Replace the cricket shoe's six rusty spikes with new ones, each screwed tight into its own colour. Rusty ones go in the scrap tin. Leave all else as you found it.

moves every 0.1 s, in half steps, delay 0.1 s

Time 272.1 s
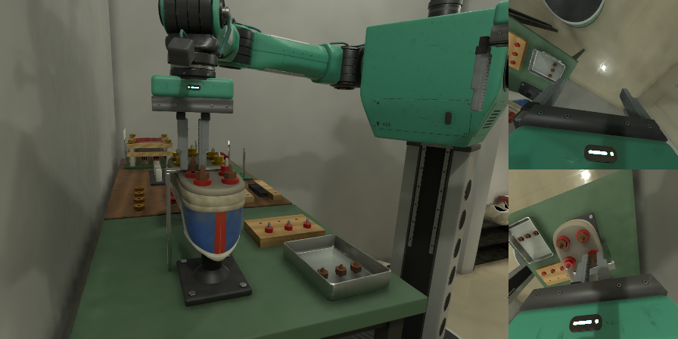C510 R479526371500600500406500467015e485466465 L587499355500600500570500429110e677447330

R498498508502378501500
R499498506501378503500e504498497
R499498506501378503500
R497498505501380503500
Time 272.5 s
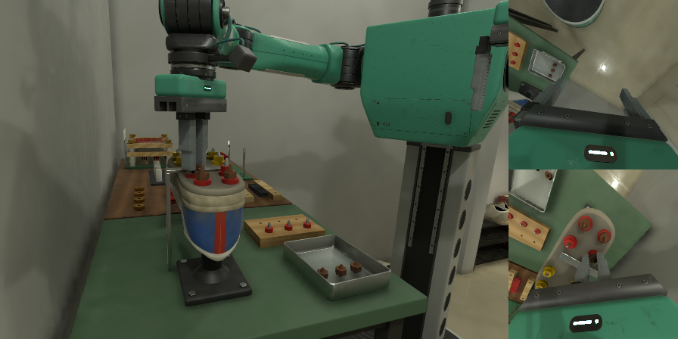C510 R480526371500600500468500405015e485467465 L587499355500600500570500429110e677447330

R497498505499380502500
R497498505499380502500
R497498505501380503500
R497498505501394503500
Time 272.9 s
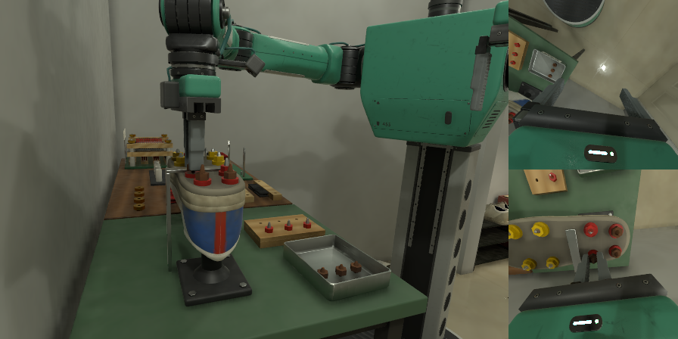C510 R480526371500600500553500415015e485467466 L587499355500600500570500429110e677447330

R498498504499416502510
R498498504499452502500
hold
R501498503500498500500
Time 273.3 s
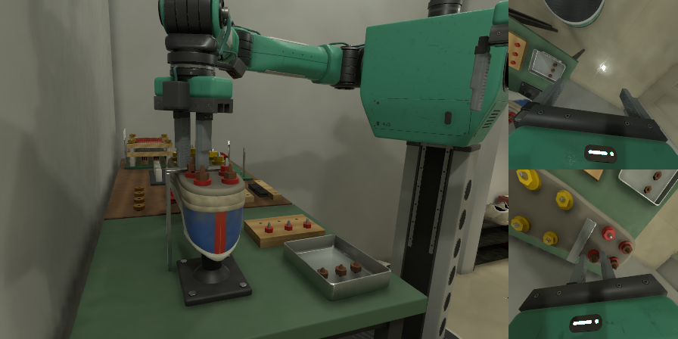C510 R479526371500600500588500452025e485468466 L587499355500600500570500429110e677447330

hold
hold
R501498503500550500500
R501498503500600500500
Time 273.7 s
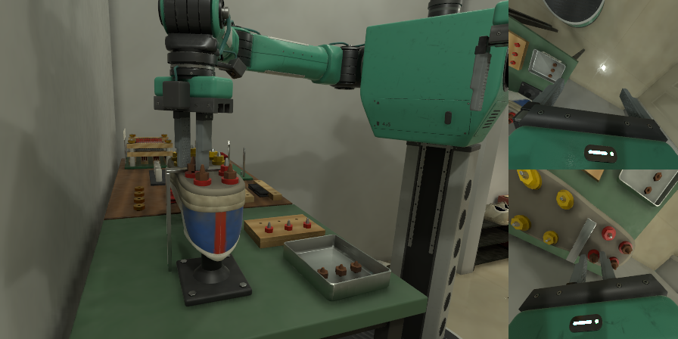C510 R479526371500600500586500448025e485468465 L587499355500600500570500429110e677447330

R501498503498618499500
R500498504498620499500
R500498504498622499500e502496496
R501498503500622500500
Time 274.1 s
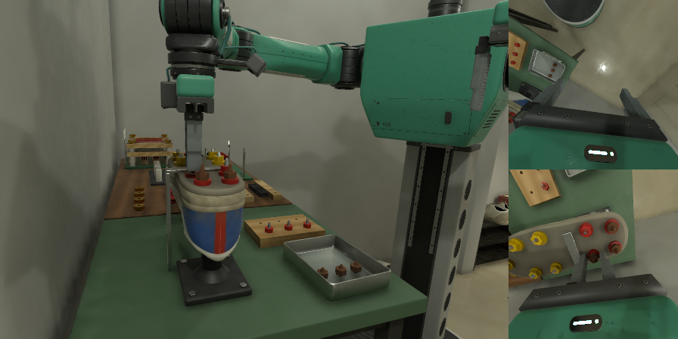C510 R479526371500600500516500401025e485468466 L587499355500600500570500429110e677447330

R501498503501622498500
R501498503499620497500
R501498503498620499500
R501498503498622499500
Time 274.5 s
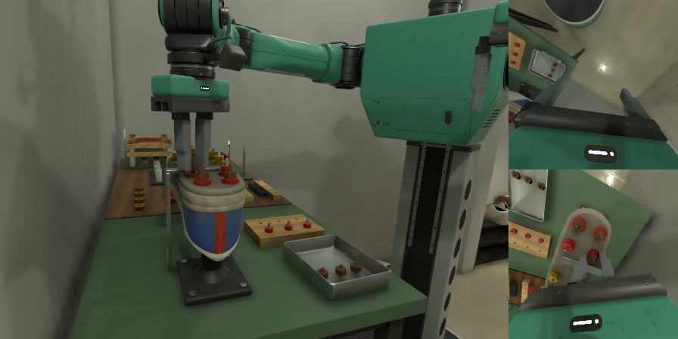C510 R479526371500600500433500426025e485467465 L587499355500600500570500429110e677447330

R501498503500622500500
R498498504500622500500e504494495
R501498503498620499500
R501498503498622499500
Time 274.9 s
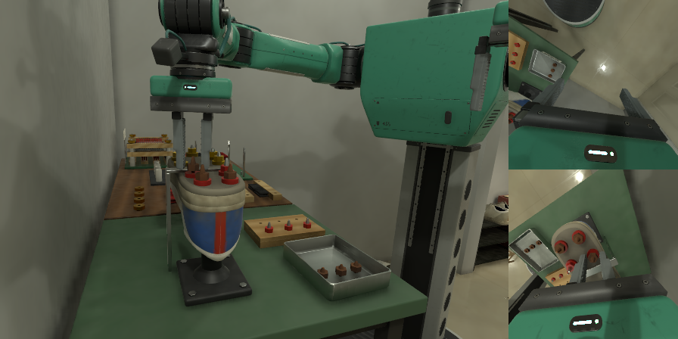C510 R479526371500600500400500507025e485466465 L587499355500600500570500429110e677447330

R501496503500622500500
R500498504500622500500
R500498504498622499500
R500498504498620499500
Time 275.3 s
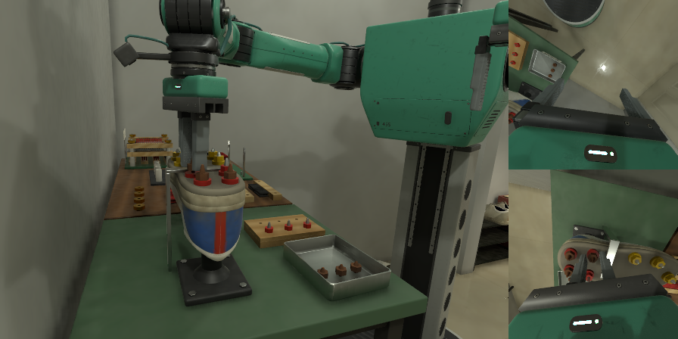C510 R479526371500600500443500582025e485465465 L587499355500600500570500429110e677447330

R501498503501620498500e507492490
R501498503501622498500
R502496501498622499500
R501498503498618499500
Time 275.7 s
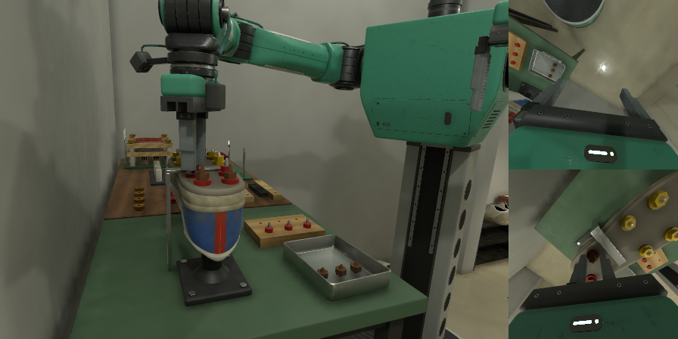C510 R479526371500600500529500596025e486463465 L587499355500600500570500429110e677447330

R500498504500604500500
R500498504500584500500
R501498503500550500500
R501498503500518500475
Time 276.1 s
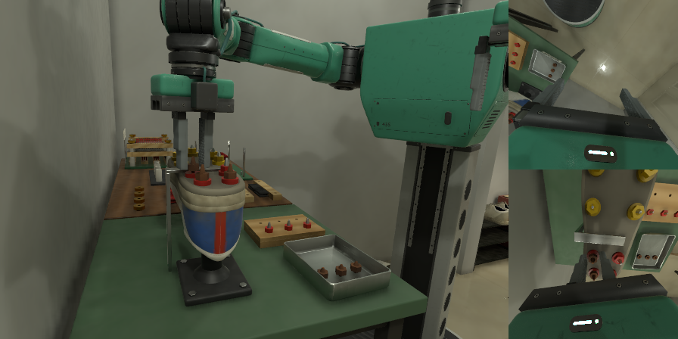C510 R479526371499600500584501555025e486462465 L587499355500600500570500429110e677447330

hold
hold
hold
hold
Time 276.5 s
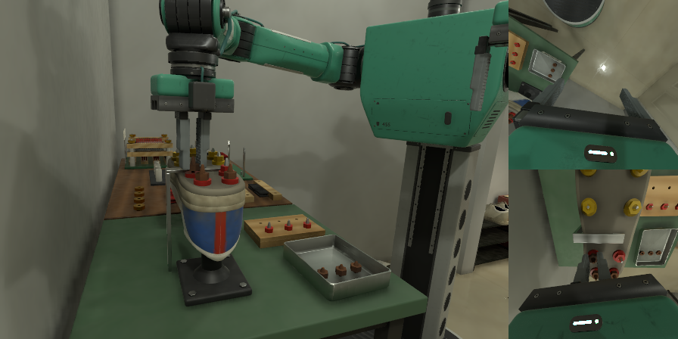C510 R479526371499600500586501552015e486462465 L587499355500600500570500429110e677447330

hold
R501498503500452500500
R501498503500404500500
R501498503500384500500
R503498504500384500500
